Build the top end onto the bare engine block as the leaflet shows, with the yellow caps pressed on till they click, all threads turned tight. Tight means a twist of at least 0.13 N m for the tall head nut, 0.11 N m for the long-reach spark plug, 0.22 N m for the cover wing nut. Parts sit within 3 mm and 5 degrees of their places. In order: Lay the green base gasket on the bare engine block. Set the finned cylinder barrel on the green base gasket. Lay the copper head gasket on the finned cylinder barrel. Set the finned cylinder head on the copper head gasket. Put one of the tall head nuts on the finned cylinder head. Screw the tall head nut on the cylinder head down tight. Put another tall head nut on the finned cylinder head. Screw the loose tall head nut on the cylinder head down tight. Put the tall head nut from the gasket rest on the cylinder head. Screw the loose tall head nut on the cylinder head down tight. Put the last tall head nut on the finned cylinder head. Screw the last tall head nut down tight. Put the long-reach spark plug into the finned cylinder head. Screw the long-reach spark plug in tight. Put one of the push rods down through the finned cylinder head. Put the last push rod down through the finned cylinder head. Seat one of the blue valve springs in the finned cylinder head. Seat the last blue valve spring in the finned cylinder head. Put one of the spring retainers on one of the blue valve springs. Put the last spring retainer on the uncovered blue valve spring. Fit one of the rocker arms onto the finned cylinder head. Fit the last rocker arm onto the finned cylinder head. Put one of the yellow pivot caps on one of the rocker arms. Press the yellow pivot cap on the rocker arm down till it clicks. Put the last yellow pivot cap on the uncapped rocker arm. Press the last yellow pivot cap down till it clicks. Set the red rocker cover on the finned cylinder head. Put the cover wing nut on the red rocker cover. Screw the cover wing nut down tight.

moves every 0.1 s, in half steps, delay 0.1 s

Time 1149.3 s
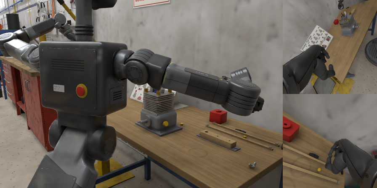C514 R622590518500600499584500555007t518531606i518562608m507544564r490541558l478541552e575545431 L409528602499600500400499493012t517472606i517433608m506457574r490460566l479461559e336509553

R398452532499482503500
R398450532499482503500
R396454533501482502500
R396454533501482502500
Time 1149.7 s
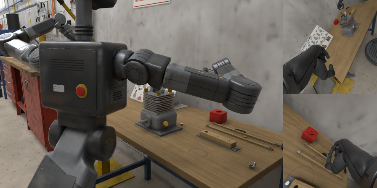C514 R601581525501600499576500565007t518531606i518562608m507544564r490541558l478541552e576544430 L409528602499600500400499493012t517472606i517433608m506457574r490460566l479461559e336509553

R398454532501482502500
R395454531500482500500
R397454530500482500500
R396452533498482501500e500538578
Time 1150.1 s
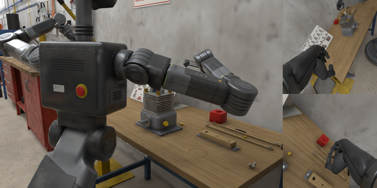C514 R579572531501600500568500574007t518531606i518562608m507544564r490541558l478541552e576547437 L409528602499600500400499493012t517472606i517433608m506457574r490460566l479461559e336509553

R398454532499482503500
R398454532498482501500e500510591
R399454531500484500500e506480586
R398452532500482500500e508458585
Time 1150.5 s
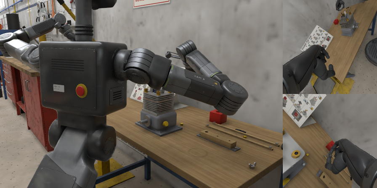C514 R558563538501600499558500582007t518531606i518562608m507544564r490541558l478541552e576553454 L409528602499600500400499493012t517472606i517433608m506457574r490460566l479461559e336509553

R399454529501482502500e504446585
R397454530501482502500e498438588
R402460528499484503500e494434583
R407464528501484502500e489430574
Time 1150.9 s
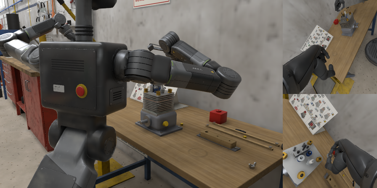C514 R537554544501600499547500588007t518531606i518562608m507544564r490541558l478541552e577543472 L409528603499600500400499493012t517472606i517433608m506457574r490460566l479461559e336509553

R428484522500488500500e489442554
R457512512500492500500e495464522
R486524503e505484496
R499514498
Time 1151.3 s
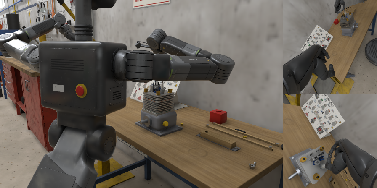C514 R524553548501600499541501591007t518531606i518562608m507544564r490541558l478541552e575531484 L409528603500600500400500493012t517472606i517433608m506457574r490460566l479461559e336509553

hold
R501500497
hold
hold
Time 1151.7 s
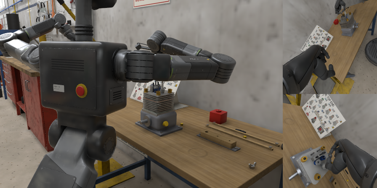C514 R524554548501600499541501591007t518531606i518562608m507544564r490541558l478541552e576531483 L409528603500600500400500493012t517472606i517433608m506457574r490460566l479461559e336509553

hold
R503498496
R503500496
R503500496
hold
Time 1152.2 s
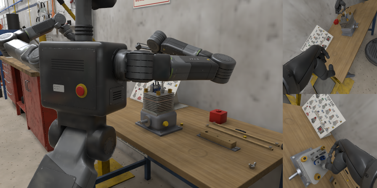C514 R525554548501600499541501591007t518531606i518562608m507544564r490541558l478541552e576531482 L409528603500600500400500493012t517472606i517433608m506457574r490460566l479461559e336509553

hold
hold
Rt500501499i500495497r500501499
hold
hold
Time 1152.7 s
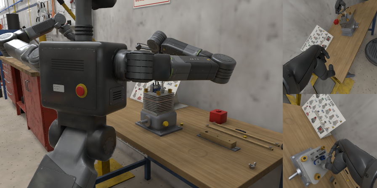C514 R525554548501600499541501591007t518531606i518561608m507544564r490542557l478541552e576531482 L409528603500600500400500493012t517472606i517433608m506457574r490460566l479461559e336509553

R502500499501500502500
R503502501502498504500
R503508501
R502512499
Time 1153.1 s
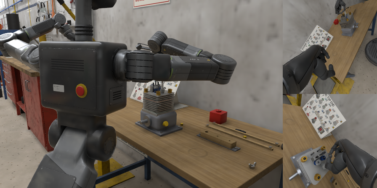C514 R525555548499600500540501592007t518531606i518561607m507544564r490542557l478541552e576531481 L409528603500600500400500493012t517472606i517433608m506457574r490460566l479461559e336509553

R501520497
R501524497
R501528497
R501526497
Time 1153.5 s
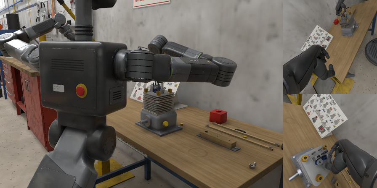C514 R525560548499600500540501592007t518531606i518561607m507544564r490542557l478541552e576534480 L409528603500600500400500493012t517472606i517433608m506457574r490460566l479461559e336509553

R501520497
R502510499
R502508499
R501508497
